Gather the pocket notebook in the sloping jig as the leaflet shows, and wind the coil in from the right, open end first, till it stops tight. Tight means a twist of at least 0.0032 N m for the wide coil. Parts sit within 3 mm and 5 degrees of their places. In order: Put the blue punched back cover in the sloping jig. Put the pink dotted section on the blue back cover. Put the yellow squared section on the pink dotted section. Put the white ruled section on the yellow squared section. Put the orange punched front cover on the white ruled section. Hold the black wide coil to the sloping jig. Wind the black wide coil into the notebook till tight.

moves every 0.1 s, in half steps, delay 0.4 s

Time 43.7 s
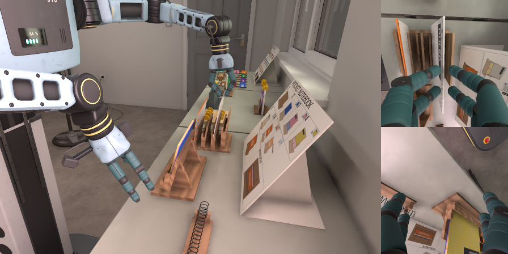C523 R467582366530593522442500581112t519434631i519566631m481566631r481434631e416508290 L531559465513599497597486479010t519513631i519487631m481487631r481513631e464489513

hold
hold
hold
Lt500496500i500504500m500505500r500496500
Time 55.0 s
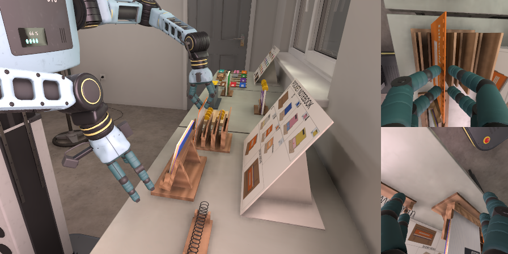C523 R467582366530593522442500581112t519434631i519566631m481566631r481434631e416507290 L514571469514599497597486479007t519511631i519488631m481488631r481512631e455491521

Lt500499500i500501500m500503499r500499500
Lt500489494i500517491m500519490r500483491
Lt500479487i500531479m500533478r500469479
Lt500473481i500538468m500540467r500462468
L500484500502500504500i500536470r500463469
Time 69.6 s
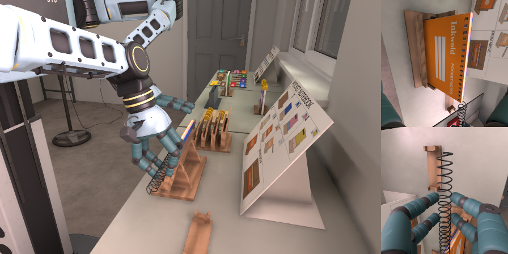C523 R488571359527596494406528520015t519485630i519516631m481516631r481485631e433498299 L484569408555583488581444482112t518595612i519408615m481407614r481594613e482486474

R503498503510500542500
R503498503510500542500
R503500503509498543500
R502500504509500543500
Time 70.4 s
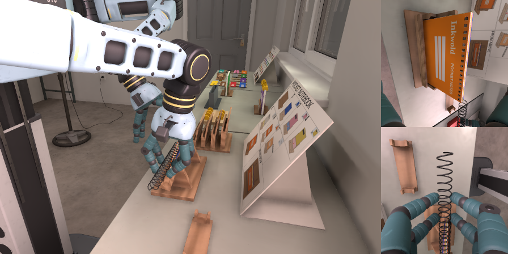C523 R489571360478597505405477520015t519485630i519516631m481515631r481485631e442500309 L484569408555583488581444482112t518595612i519408615m481407614r481594613e482486474

R500502503508500540500
R499502504506500528500
R497500503503500515500
hold
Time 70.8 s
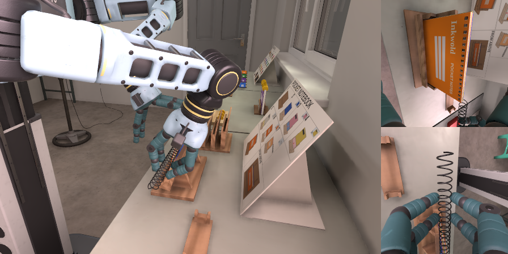C523 R489571360452587512415451518015t519485630i519516631m481516631r481485631e449505321 L484569407555583488581444482112t518595612i519408615m481407614r481594613e482486474

hold
hold
hold
R499500502t500504498i500492497m500492497r500508497
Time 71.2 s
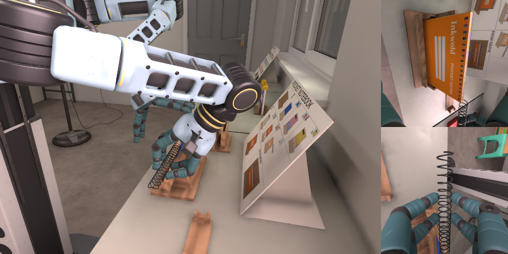C523 R489571360442580514422440517014t519485630i519516631m481515631r481485631e451507328 L484569407555583488581444482112t518595612i519408615m481407614r481594613e482486474

R500498503t500499500i500499500m500501500r500499500
R502496501t500498500i500502500m500502500r500498500
R504490501t500496500i500504500m500504500r500496500
R515476497t500490500i500511500m500510500r500490500
R525460492t500477500i500523499m500523499r500477499 L497502497
R527448483498500496500t500477501i500523500m500524500r500476500 L489512478
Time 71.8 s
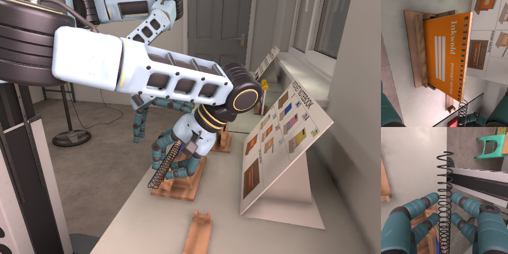C523 R489571361441580514422440516017t519484630i519517631m481516631r481483631e451507329 L484569408555583488581444482112t518595612i519408615m481407614r481594613e482486474

R519442474496500492500t500483500m500518500r500482500 L483524455
R500444456495500481500m500509500r500491500 L473536432
R478446441493500471500 L468542419e502546409
R460450429492500462500 L466540421e497540415
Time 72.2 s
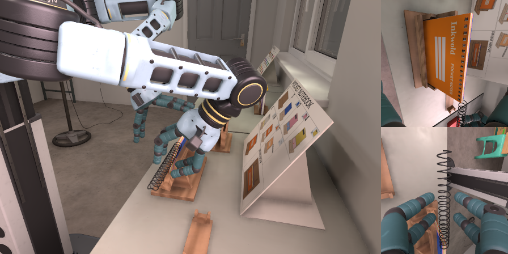C523 R492568360441580514422440517036t519474631i519526631m481525631r481475631e452506331 L484569408555583488581444482112t518595612i519408615m481407614r481594613e482486474

R448450424492500460500 L471534435e494530431
R447452426492500460500e412452384 L480520461e496518461
R449456433492500462500
R457464445491500470500 L497502497
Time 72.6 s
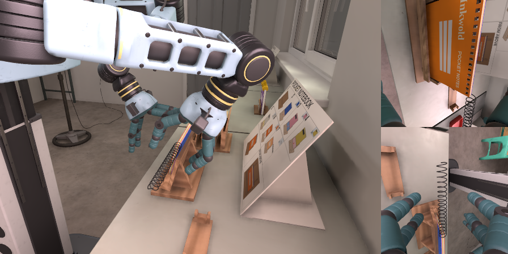C523 R494559355449585512417447518069t519457631i519542631m481542631r481458631e450500322 L481575399555583489581444482112t518595612i519408615m481407614r481594613e483491463

R467472458493500477500
R479484475
R490490487
hold
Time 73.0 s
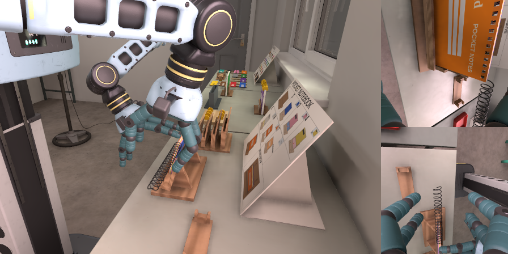C523 R485551341472596507406471520070t519457631i519543631m481543631r481457631e433491299 L478579390555583489581444482112t518595612i519408615m481407614r481594613e482496454

hold
hold
hold
L494516501
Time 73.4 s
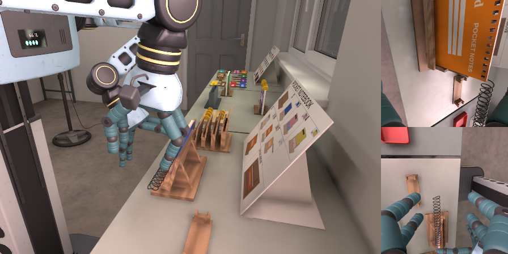C523 R483548336480598505404479521070t519457631i519543631m481543631r481457631e428490295 L478579390555583488581444482112t518595612i519408615m481407614r481594613e482496454

L497530500
R497500503 L531540500
L574538498
L609532496e504500524
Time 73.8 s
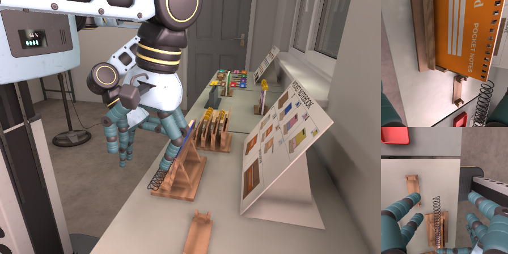C523 R483548336480598505404479521070t519457631i519543631m481543631r481457631e428490295 L478579390555583488581444482112t518595612i519408615m481407614r481594613e482496454

L618522498e504494524
L592502498
L550482499
L486466501
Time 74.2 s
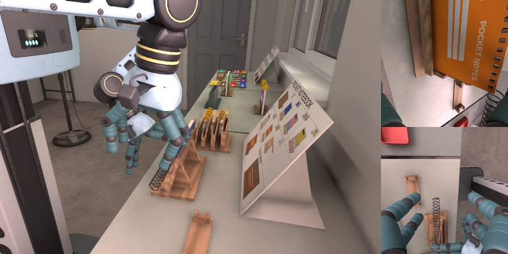C523 R482548336480598505404479521070t519457631i519543631m481543631r481457631e428490295 L484585389555583488581444482112t518595612i519408615m481407614r481595612e482498454

L429458504
L390462508e498486483
L379474509498500499500
L406500508
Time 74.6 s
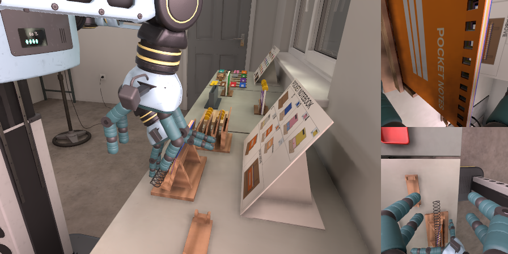C523 R483548336479598505405479521070t519457631i519543631m481543631r481457631e428489295 L498585389555583488581444482112t518595612i519408615m481407614r481594613e482497457

L447524505
L513536503
L568538499
L608532498e504500521
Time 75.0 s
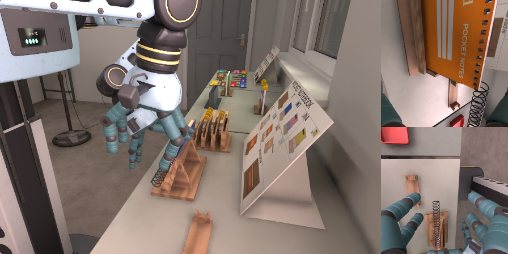C523 R482548336480598505404479521070t519457631i519543631m481543631r481457631e428489295 L482580390555583488581444482112t518595612i519408615m481407614r481594613e482495455

L616522497e504496521
L592502498e503486513
L550482499e503484513
L487466503e502478507
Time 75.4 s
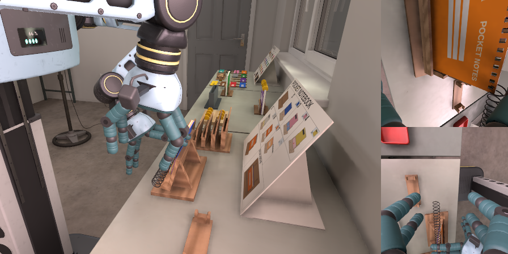C523 R482548336480598505404479521070t519457631i519543631m481543631r481457631e428489295 L484585389555583488581444482112t518595612i519408615m481407614r481595612e482498454

L431456506e499480494
L391460507
L377474508
L403502508
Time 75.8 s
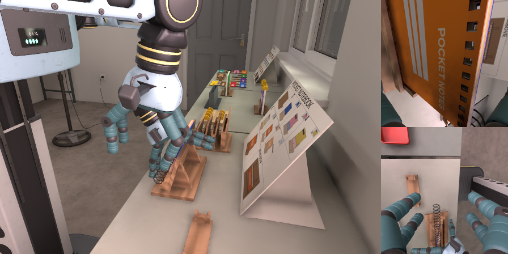C523 R483548336479598505405479521070t519457631i519543631m481543631r481457631e428489295 L497585389555583488581444482112t518595612i519408615m481407614r481594613e482496457

L447524505
L514538501
L568538499e501508508
L608532498
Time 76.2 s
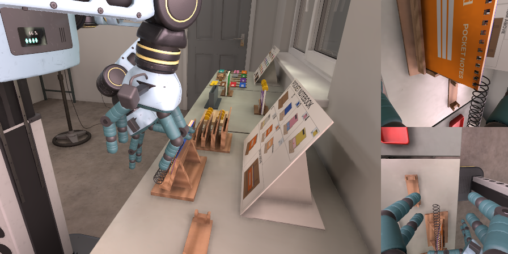C523 R482548336480598505404479521070t519457631i519543631m481543631r481457631e428489295 L480580390555583487581444482112t518595612i519408615m481407614r481594613e482495454

L618522498
L592502498t500499501
L550482499
L486466501
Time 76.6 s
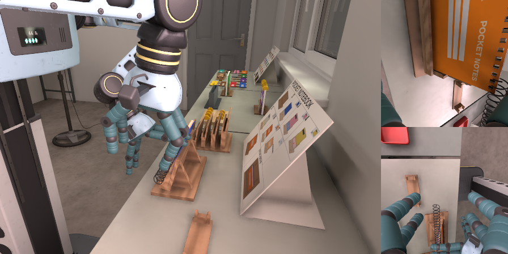C523 R482548336480598505404479521070t519457631i519543631m481543631r481457631e428489295 L484585389555583488581443482112t518595612i519408615m481407614r481595612e481498453

L429458504e501476496
L390462508e498482480
L379474509
L406500508
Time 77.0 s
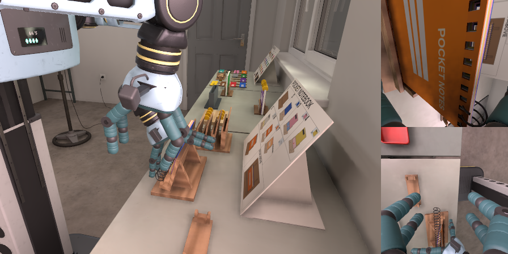C523 R483548336479598505405479521070t519457631i519543631m481543631r481457631e428489295 L498585389555583488581444482112t518594613i519408615m481407614r481594613e482497457

L447524505
L513538503
L568538499
L608532498e504502521
